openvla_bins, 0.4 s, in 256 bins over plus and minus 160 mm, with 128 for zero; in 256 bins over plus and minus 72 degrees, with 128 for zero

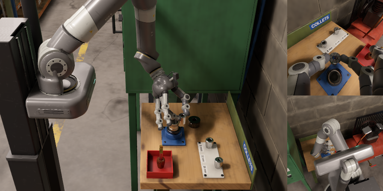R 153 74 1452, 51 86 -9, -75 38 -54, 25, tips 0 -25 175, 30 95 176, 0 23 178, -30 100 174. Camera 1028, 0 -83 -56

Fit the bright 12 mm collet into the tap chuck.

106 120 149 128 123 124 16 128 128 128 128 128 128 128 128 128 128 127 129
